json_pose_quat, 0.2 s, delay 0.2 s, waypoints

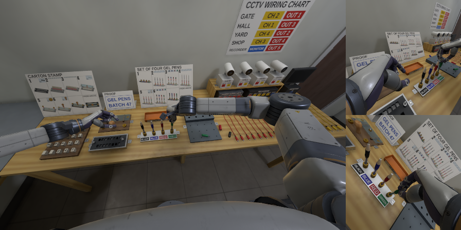R 539 -55 138, -1 0 -100, 93 36 0, 0, tips 16 39 123, 24 52 125, 5 57 125, -10 43 56, -22 42 51. L 533 249 175, 3 -73 -68, -92 24 -30, 10, tips 15 -29 124, 15 -64 125, 7 -44 74, -10 -40 66, -21 -39 60. Base. Head -7 49. Camera 128 -10 656, 66 -8 -75, -12 -99 0
{"right": {"position": [0.539, -0.055, 0.138], "rotation": [0.004, -0.564, -0.826, 0.000], "gripper": 0.000, "thumb": [0.016, 0.039, 0.123], "index": [0.024, 0.052, 0.125], "middle": [0.005, 0.057, 0.125], "ring": [-0.010, 0.043, 0.056], "little": [-0.022, 0.042, 0.051]}, "left": {"position": [0.533, 0.249, 0.175], "rotation": [0.210, 0.513, -0.760, 0.340], "gripper": 0.010, "thumb": [0.015, -0.029, 0.124], "index": [0.015, -0.064, 0.125], "middle": [0.007, -0.044, 0.074], "ring": [-0.010, -0.040, 0.066], "little": [-0.021, -0.039, 0.060]}, "base": [0.000, 0.000, 0.000], "head": [-0.120, 0.849]}

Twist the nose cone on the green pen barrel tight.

{"right": {"position": [0.540, -0.054, 0.138], "rotation": [0.000, -0.837, -0.547, -0.001], "thumb": [0.016, 0.055, 0.118], "index": [0.022, 0.046, 0.122], "middle": [0.005, 0.048, 0.121], "ring": [-0.010, 0.042, 0.056]}, "left": {"middle": [0.006, -0.044, 0.073]}, "base": [0.000, 0.000, -0.001]}
